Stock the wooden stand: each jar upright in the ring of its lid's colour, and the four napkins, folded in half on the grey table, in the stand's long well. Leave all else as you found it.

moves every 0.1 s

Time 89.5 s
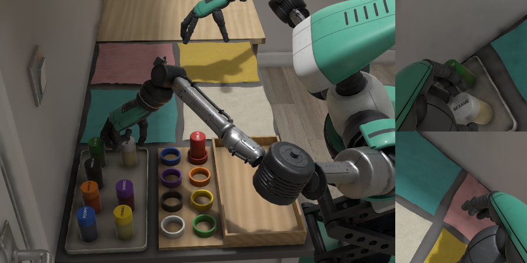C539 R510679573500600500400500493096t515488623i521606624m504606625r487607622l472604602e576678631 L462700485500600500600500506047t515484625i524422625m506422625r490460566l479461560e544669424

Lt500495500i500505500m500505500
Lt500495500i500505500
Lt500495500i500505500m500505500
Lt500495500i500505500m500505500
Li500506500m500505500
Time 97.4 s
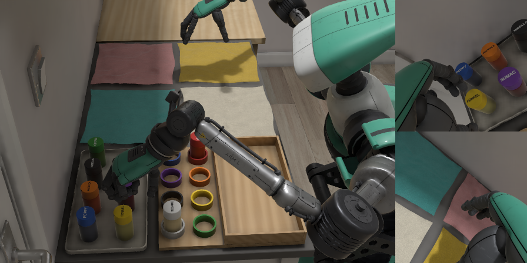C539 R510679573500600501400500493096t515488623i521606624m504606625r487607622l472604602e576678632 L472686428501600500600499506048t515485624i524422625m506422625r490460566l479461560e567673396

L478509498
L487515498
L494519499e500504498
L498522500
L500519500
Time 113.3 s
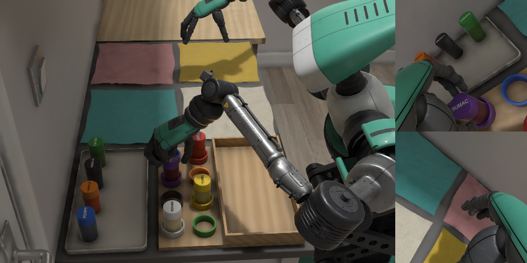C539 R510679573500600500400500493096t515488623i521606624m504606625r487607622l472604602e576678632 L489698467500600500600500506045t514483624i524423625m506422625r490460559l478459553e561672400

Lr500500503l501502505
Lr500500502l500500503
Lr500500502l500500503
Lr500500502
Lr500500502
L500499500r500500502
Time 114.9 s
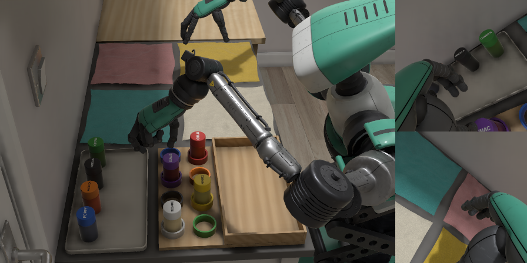C539 R510679573500600501400500493096t515488623i521606624m504606625r487607622l472604602e576678631 L479686467501600500598499517046t514484624i524423625m506422625r490460566l478461559e556666409

L455502497499485501500e480494531
L454502497500485501500e480496534
L454501497500485501500e478497541
L456502497499485501500e481499544
L463502498499487501500
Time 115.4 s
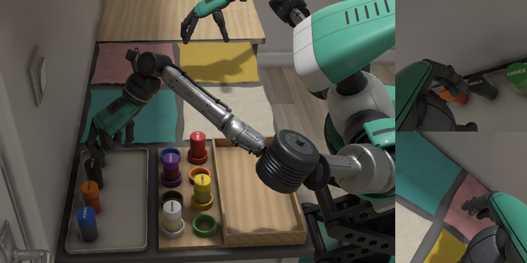C539 R510679573500600501400500493096t515488623i521606624m504606625r487607622l472604602e576678632 L455687465501600500590499543046t514484624i524423625m506422625r490460566l478461559e545664429

L472502498500489501500
L481506499500493502500
L486510499
L491511499
L496510500
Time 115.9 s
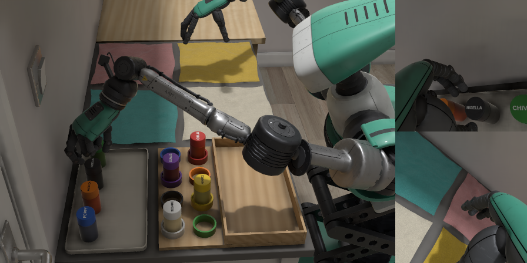C539 R510679573500600501400500493096t515488623i521606624m504606625r487607622l472604602e576678631 L445691465500600500585500553046t514484624i524423625m506422625r490460566l478461559e540666441

hold
L500501499
hold
hold
L501501500
L501504501
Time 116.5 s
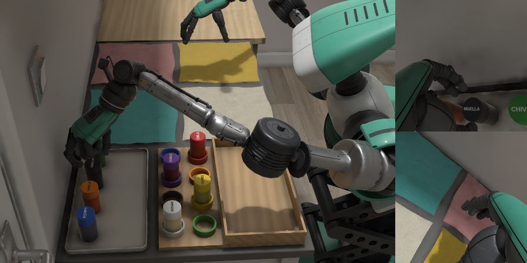C539 R510679573500600500400500493096t515488623i521606624m504606625r487607622l472604602e576678632 L444693464500600500585500552046t514484624i524423625m506422625r490460566l478461559e540667440

L501508501
L500511501
L500512500
L501511500
L501508500
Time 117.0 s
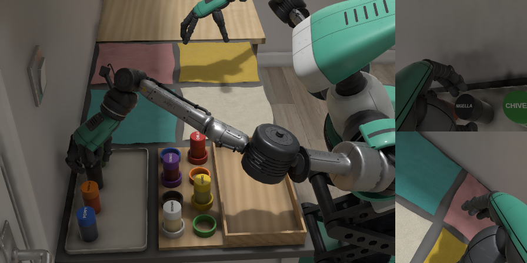C539 R510679573500600500400500493096t515488623i521606624m504606625r487607622l472604602e576678632 L444699465500600500585500552046t514484624i524423625m506422625r490460566l478461559e540669438

L500505500
L500502500
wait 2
Lt501498500i500502500m501502500
Lt501495500i500504500m501504500
hold
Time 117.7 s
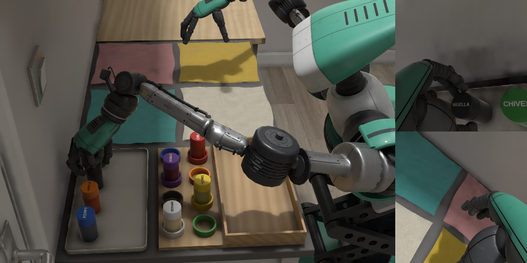C539 R510679573500600500400500493096t515488623i521606624m504606625r487607622l472604602e576678632 L444700465500600500585500552043t515482624i524425625m507424625r490460566l478461559e539670437

Lt500496500i500504500m500504500
Lt500497500i500504500m500504500
Lt500497500m500504500
Lt500497500i500504500m500504500
Lt500501500m500504500
Lt500497500i499500500m500501500
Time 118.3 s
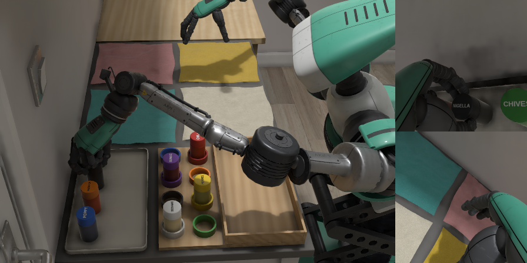C539 R510679573500600500400500493096t515488623i521606624m504606625r487607622l472604602e576678632 L444700465500600500585500552033t515478624i524430625m507430625r490460566l478461559e539670437

Lt501488498i499503500m499504499r500499498l501500499
Lt501479495i499507498m499507497r500500497l501500497
Lt501479495i499509498m499509497
Lt501479494i499512497m500511496r500500497
Lr500500497l501499498
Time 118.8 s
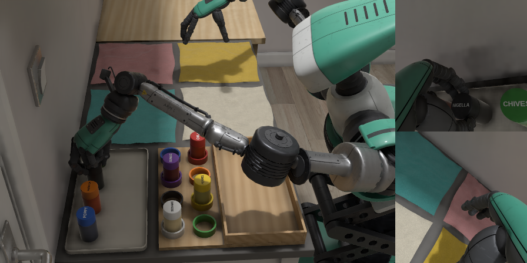C539 R510679573500600500400500493096t515488623i521606624m504606625r487607622l472604602e576678632 L444700465500600500585500552030t515476624i524430625m506430625r491460562l479461556e539670437

Ll501499498
Lr500500497l500499498
hold
Lr499499497l500500498
L501495500
L501490500l500499498
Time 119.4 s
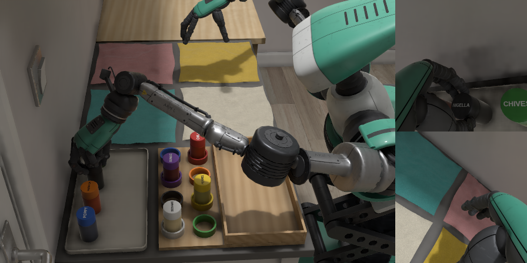C539 R510679573500600500400500493096t515488623i521606624m504606625r487607622l472604602e576678632 L444700465500600500585500552030t515476624i524431625m506430625r490459558l479460553e540670437

L503483499
L507478497r500499499
L514479492e507487487
L521484487
L530488480r500498499l500499499
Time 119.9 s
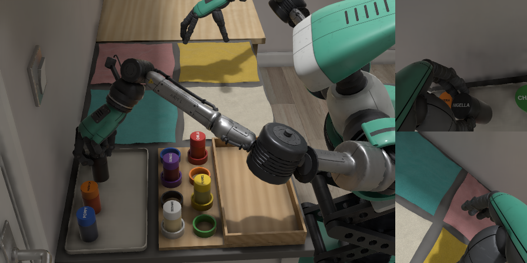C539 R510679573500600500400500493096t515488623i521606624m504606625r487607622l472604602e576678632 L450690462499600500585501552030t515476624i524431625m506430625r490458557l478459552e543665432

L536490476500500499500
L541490475
L545490477e527496459
L548492483e529498462
L549495488e528500467
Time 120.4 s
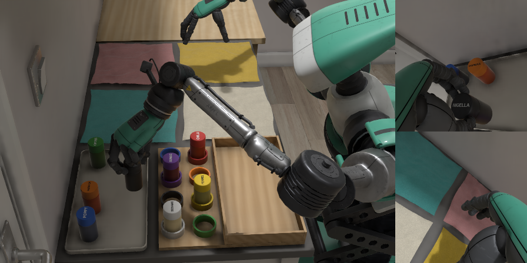C539 R510679573500600500400500493096t515488623i521606624m504606625r487607622l472604602e576678632 L469686451499600500585501552030t515476624i524431625m506430625r490457556l478458551e556664410

L544498494
L537502497
L527507499
L518513500
L509514500
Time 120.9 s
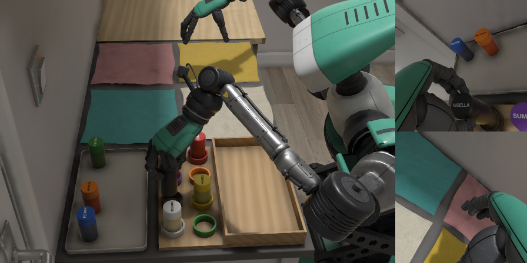C539 R510679573500600500400500493096t515488623i521606624m504606625r487607622l472604602e576678632 L489689448499600500585501552030t515476624i524431625m506430625r490457556l478458551e565666400

L504511500
L501505500
hold
L500500500
hold
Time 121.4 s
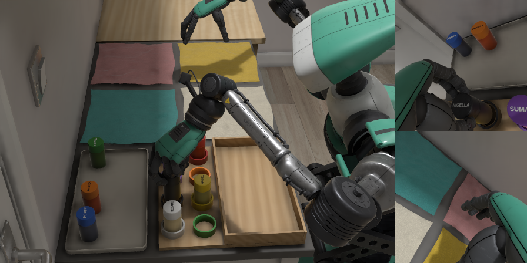C539 R510679573500600500400500493096t515488623i521606624m504606625r487607622l472604602e576678632 L490692448500600500585500552030t515476624i524431625m506430625r490457556l478458551e565668399

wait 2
L500500500
L500501500
L500504500
L500506500
L500508500
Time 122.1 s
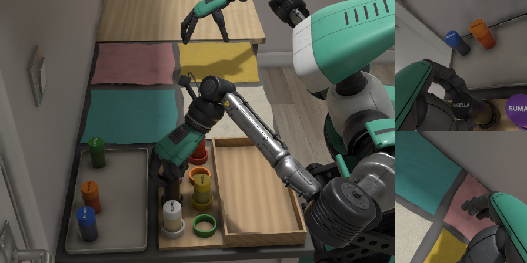C539 R510679573500600500400500493096t515488623i521606624m504606625r487607622l472604602e576678632 L490694448500600500585500552030t515476624i524431625m506430625r490457556l478458551e565668398

L500509500
L500509500
L501507500
L501505500
L500503500
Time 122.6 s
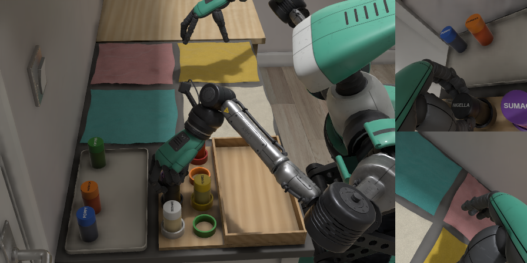C539 R510679573500600500400500493096t515488623i521606624m504606625r487607622l472604602e576678632 L490698448500600500585500552030t515476624i524431625m506430625r490457556l478458551e565670398

hold
Lt501484496i499508498m500508498
Lt500495499i500503499m500503499
Lt500501500i500499500m500499500
Lt500501500m500499500
Lt500501500i500498500m500498500
Lt500502500i500497500m500497500
